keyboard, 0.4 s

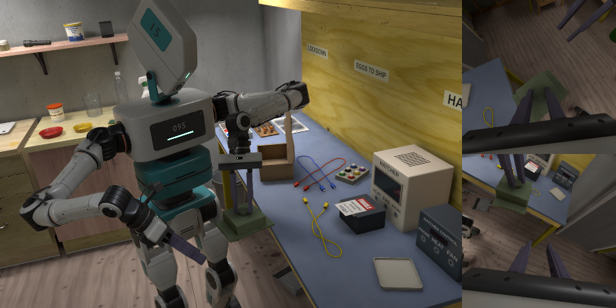R -149 659 798, 64 76 10, 43 -26 -86, 40. L -24 645 977, -3 90 -44, -100 0 6, 32. Base. Camera 859, -4 43 90, 100 9 0

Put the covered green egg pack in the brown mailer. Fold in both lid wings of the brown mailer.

L> x6 B -104 -10 11.7
